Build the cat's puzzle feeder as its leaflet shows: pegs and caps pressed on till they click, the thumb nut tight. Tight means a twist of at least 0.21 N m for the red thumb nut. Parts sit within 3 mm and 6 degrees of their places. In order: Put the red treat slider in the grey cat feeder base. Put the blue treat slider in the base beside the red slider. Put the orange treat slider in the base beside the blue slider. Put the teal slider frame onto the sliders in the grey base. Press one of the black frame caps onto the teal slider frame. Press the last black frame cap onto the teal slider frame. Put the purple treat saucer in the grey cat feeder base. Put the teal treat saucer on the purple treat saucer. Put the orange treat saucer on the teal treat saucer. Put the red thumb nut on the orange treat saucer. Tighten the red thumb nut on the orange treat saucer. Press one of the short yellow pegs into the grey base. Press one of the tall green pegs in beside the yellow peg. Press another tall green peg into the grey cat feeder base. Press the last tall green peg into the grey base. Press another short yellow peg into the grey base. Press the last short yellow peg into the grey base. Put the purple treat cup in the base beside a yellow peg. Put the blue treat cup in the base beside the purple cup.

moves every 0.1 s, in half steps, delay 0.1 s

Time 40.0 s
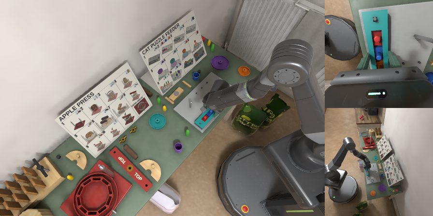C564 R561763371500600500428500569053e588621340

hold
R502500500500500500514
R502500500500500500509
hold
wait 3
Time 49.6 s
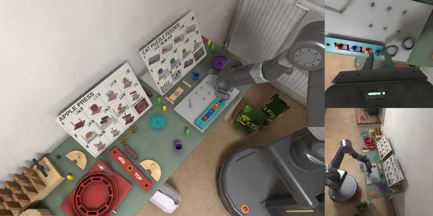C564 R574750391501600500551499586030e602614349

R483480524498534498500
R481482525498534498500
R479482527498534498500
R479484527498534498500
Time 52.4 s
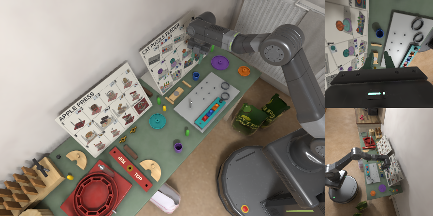C564 R541727431493599487586500450030e595633368

B499503500
B496509500
B493516500
B490522500
B488528500
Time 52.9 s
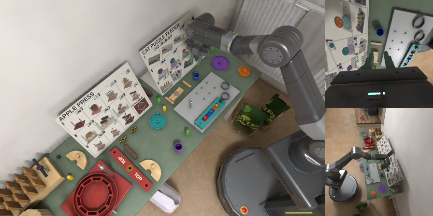C564 R539727428493599487586500450030e592633365

B485534500
B483540500
B481545500
B479549500
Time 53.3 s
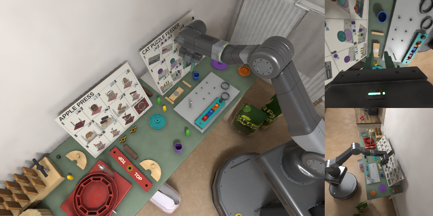C564 R528727416493599487586500450030e581633353

B477553500
B476556500
B475559500
B473562500
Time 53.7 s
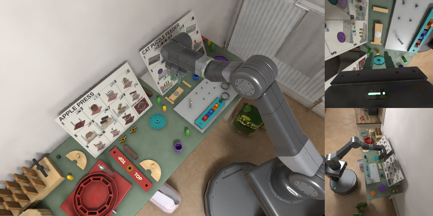C564 R510727398493599487586500450030e564633335

B472564500
B472565500
B472565500
B472565500
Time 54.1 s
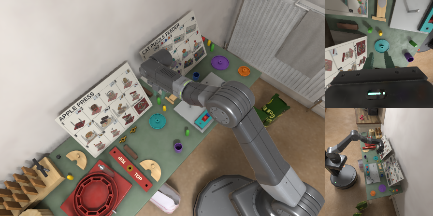C564 R489727375493599487586500450030e543633312

B473564500
B473563499
B474561499
B475558500
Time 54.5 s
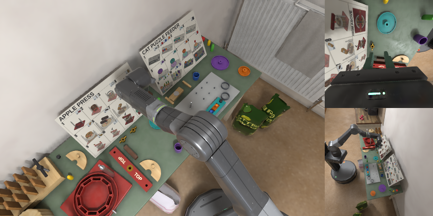C564 R468727353493599487586500450030e522633290

B476554500
B478551500
B480546500
B482541500
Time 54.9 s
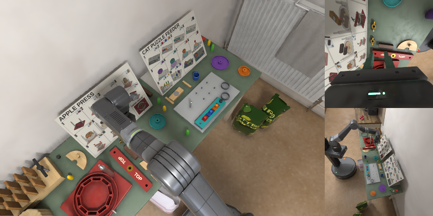C564 R450727334493599487586500450030e503633271

B484536500
B487531500
B490525500
B492519500
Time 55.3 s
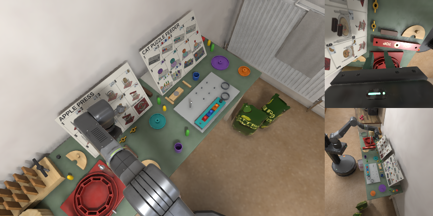C564 R438727320493599487586500450030e491633258

B494512500
B497506500
B500506500
B503515500
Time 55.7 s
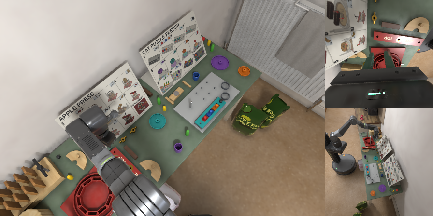C564 R433727316493599487586500450030e487633253

B505528500
R496500497500500500500 B507540500
B508549500
B509556500
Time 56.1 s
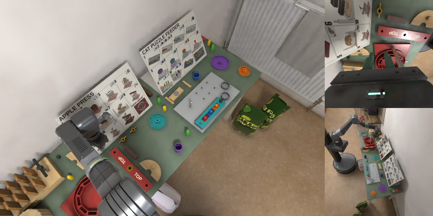C564 R423727313493599487586500450030e476633250

B510560500
B510560500
B510556500
B508550500
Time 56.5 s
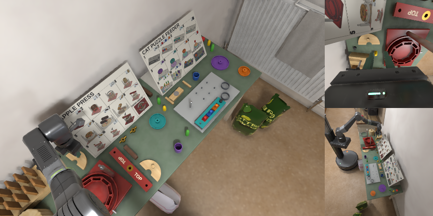C564 R397728307493599487586500450030e450633244

B507542500
B505531500
B503518500
hold
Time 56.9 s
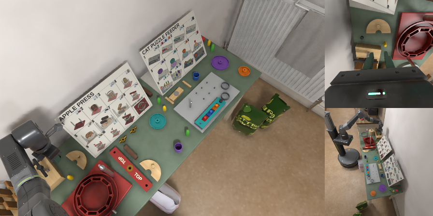C564 R378727302493599487586500450030e432633239

hold
hold
hold
hold
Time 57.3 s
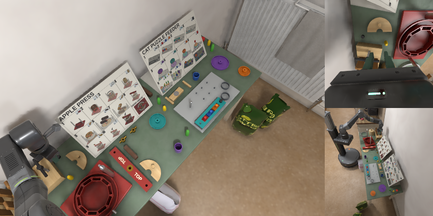C564 R377727302493599487586500449030e430633239

hold
hold
R493510505500504500500
R483524512500510500500
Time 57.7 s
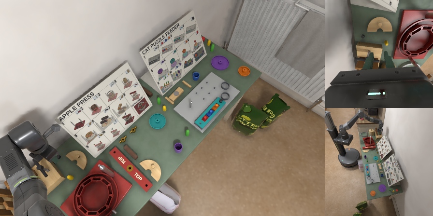C564 R377728302493599487586500449030e430633239

R474536517498520502500
R470538520498530502500
R471540522498534502500
R469540522499534504500
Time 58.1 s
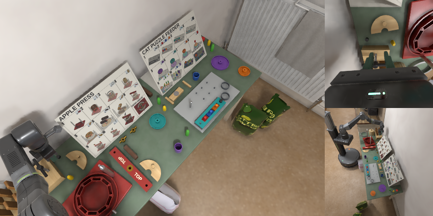C564 R370736306490599487576499435030e426641243

R471542524499532504500
R473542522499532504500
R472544520499532504500
R476544517500530502500
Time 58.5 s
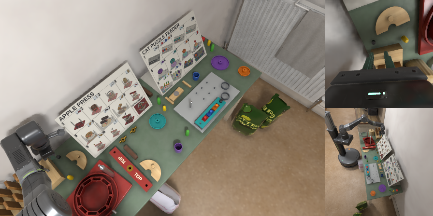C564 R363746312484598489557500418030e422651247

R485538512500520502500
R493528505500510502500
R498514502
hold
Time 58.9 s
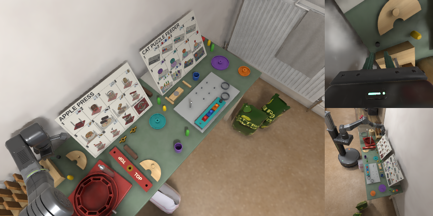C564 R360754314482598491546500411030e420659249

hold
hold
R502506500
R502518500
R500532502
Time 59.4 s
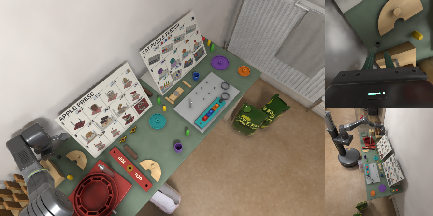C564 R360755314482598491546500411030e420660249

R500540502
R500542502500498502500
R502538500
R504530499
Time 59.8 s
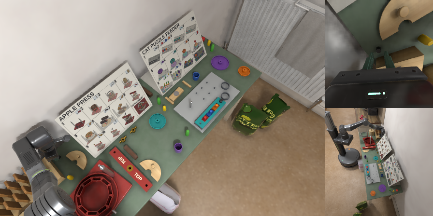C564 R359764315482598491547500412030e418666251

R502524498500500500470
R502512500
R502506500
hold
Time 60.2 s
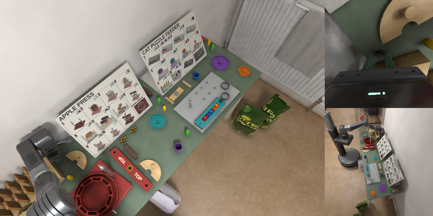C564 R359769315482598490547500412028e418670251

hold
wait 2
R502482498
R504460498
R509434491
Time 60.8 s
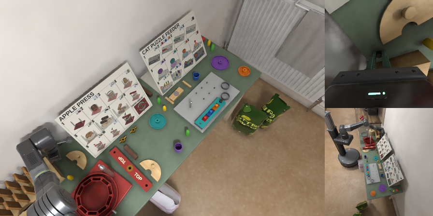C564 R359768315482598490547500412017e418669251

R516416484
R528410470
R541416455
R549426441
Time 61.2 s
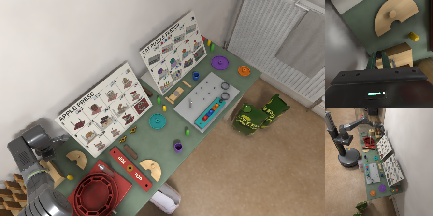C564 R363752311482598491547500412017e422653247

R556438434500498500500
R564448429500492498500
R565456425500484498500
R567464423498474500500
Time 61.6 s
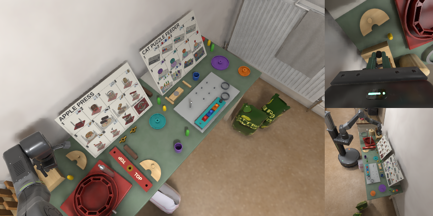C564 R375738297482598491549501413017e431631237

R569470421498468500500
R571476420500466498500
R570480418500464498500
R570482418498464500500
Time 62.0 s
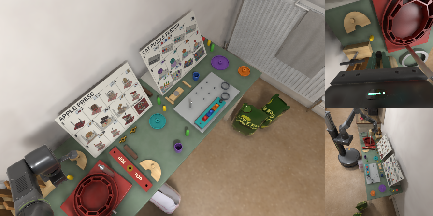C564 R390731280484598487567501426017e440616227

R570484418498466500500
R570488418500466498500
R570490418500466498500
R570496418500466498500
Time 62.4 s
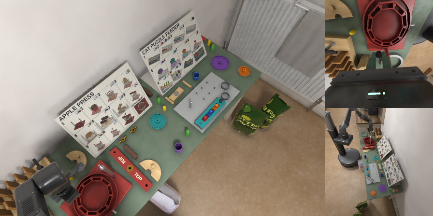C564 R405728262488598484584501446017e450606217

R573502420500466500500
R573510420498466500500
R569522423498466500500
R562538430500466498500
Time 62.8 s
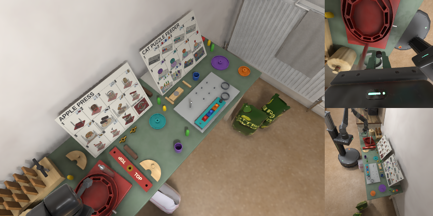C564 R421729244493598481595501469017e458599207

R555552439500470498500
R539562457500478500500
R523562473500486500500
R512550486
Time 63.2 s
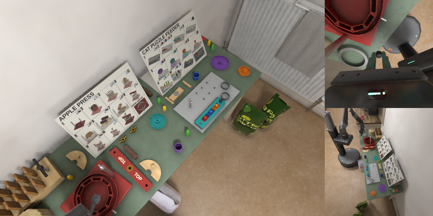C564 R432740231498598480600500491017e455600206

R505534495500498500500
R502516500
R502504500
hold
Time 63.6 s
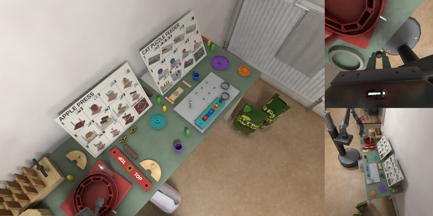C564 R434748230499598480600500494017e449604211

hold
B499499500
B492496500
B478491500
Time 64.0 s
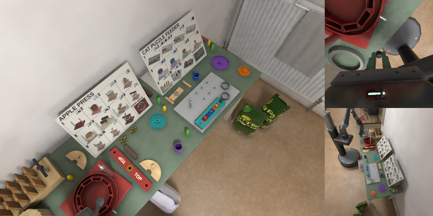C564 R434748230499598480600500494017e449604211

B464485500
B455481500
B454480500
B458481500
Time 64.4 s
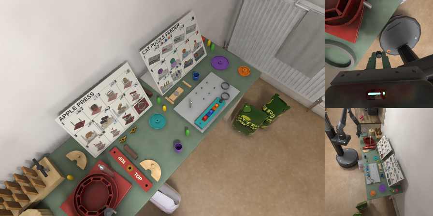C564 R445748219499598480600500494017e460603200

B468486500
B482492500
B496497500
B503495500
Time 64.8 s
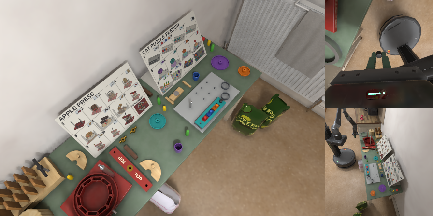C564 R457748208498598480600500494017e472604190

B506489500
B508482500
B510476500
B512470500
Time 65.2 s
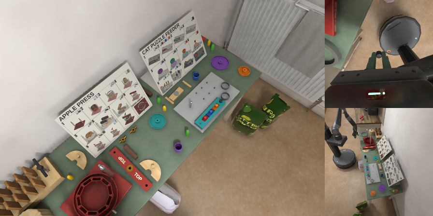C564 R460748212499598480600500494017e475604194

B515464500
B517459500
B519455499
B521451499
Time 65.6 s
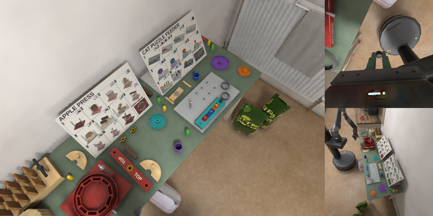C564 R471748224499598480600500494017e487604206

B522447500
B524444500
B525441500
B526438500
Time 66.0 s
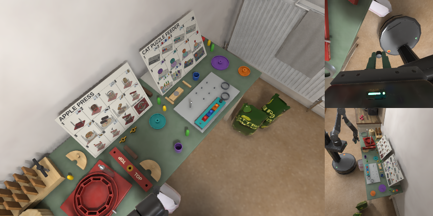C564 R489748242499598480600500494017e504604224

B527436500
B527435500
B527434500
B528434500
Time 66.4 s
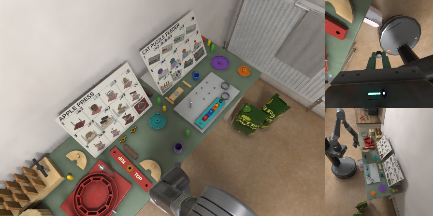C564 R510748265499598480600500494017e525604246

B528434500
B527436499
B526438499
B525440500
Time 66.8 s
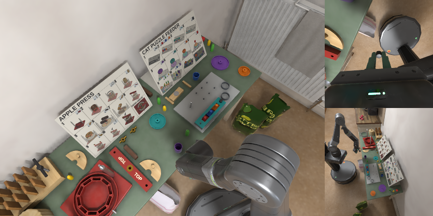C564 R532748287499598480600500494017e547604269

B525442500
B523445500
B521449500
B519453500
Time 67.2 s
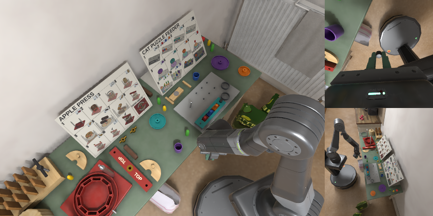C564 R552748308499598480600500494017e567604289

B518458500
B516463500
B513469500
B511474500
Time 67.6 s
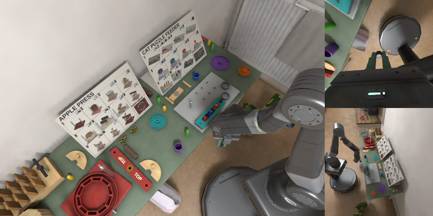C564 R566748322499598480600500494017e581604304

B509480500
B506486500
B503492500
B503498500
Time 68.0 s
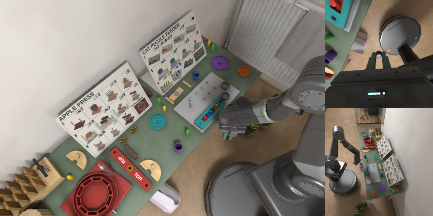C564 R573748330499598480600500494017e588604311

B510504500
B522510499
B535515499
B545519500
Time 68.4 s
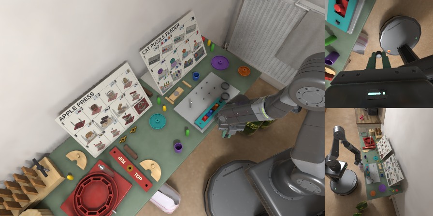C564 R570748333498598480600500494017e585604315

B551522500
B554523499
B553523499
B549521499
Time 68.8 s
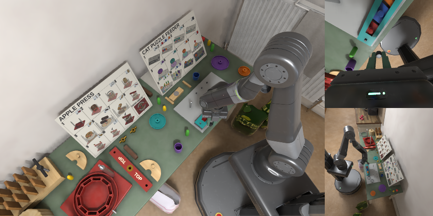C564 R553748350499598480600500494017e568604331

B542518499
B532513500
B520508500
hold
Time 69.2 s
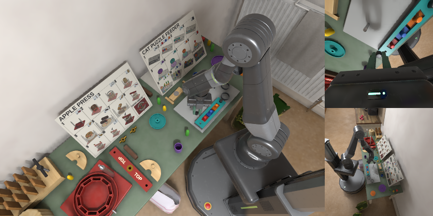C564 R538748365499598480600500493017e554604346

hold
hold
hold
hold
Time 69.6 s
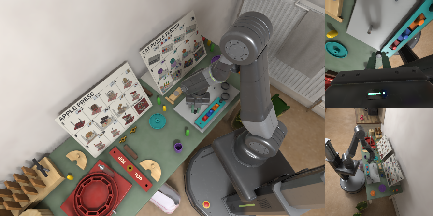C564 R537748365498598480600500493017e552604347

hold
hold
R509504489500492500500
R517510476500484500500
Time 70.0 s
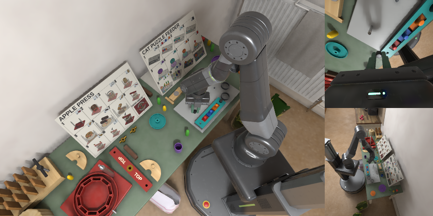C564 R537748366499598480600500494017e552604347

R522514469500476500500
R526516466500470500500
R526520466500466500500
R524522469500468500500
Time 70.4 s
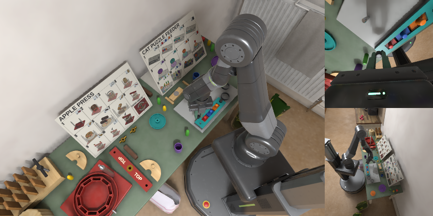C564 R542752359503598480599500514017e550605346

R515524478500478500500
R509522489500490500500
R504512498
R504504499
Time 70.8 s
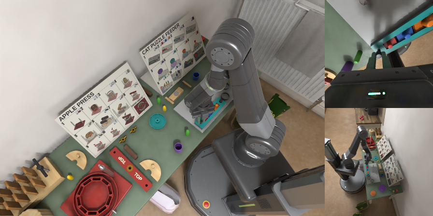C564 R545757355506598481596500528017e544608347

R502500500
hold
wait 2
R502502500500498500500
R502504500
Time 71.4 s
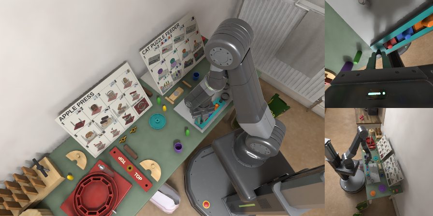C564 R545757355506598481596500527017e543608347

R500506500
R500508500
R502512500
R502512500
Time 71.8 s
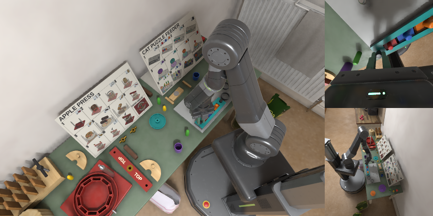C564 R545759355506598481596500528017e542610348

R502510500500500502500
R502508500
R502508502
hold
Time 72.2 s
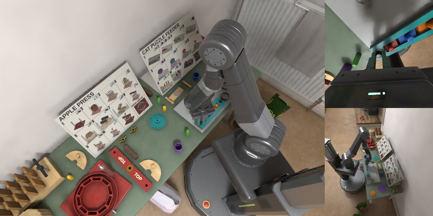C564 R545760355505598480596501528017e540611349

R502506500
R502502500
R502500500
R502496500
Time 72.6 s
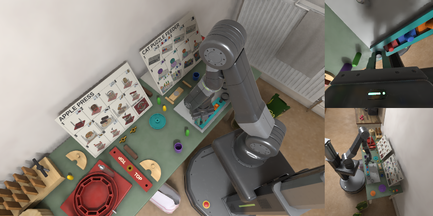C564 R545760355505598481596500528017e540611349

hold
hold
R502496502500500500515
R502496502500500500510
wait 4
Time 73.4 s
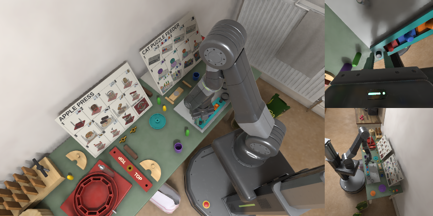C564 R545760355505598481596500528029e540611349

R502490498
R502472500
R505460511500500500508
R516456532
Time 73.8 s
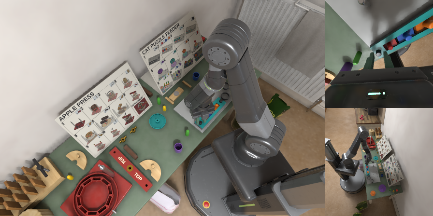C564 R545757355505598481596500528027e543608347

R526464561502500500500
R535478586504500501500
R539492598504500501500
R541498604506500501500
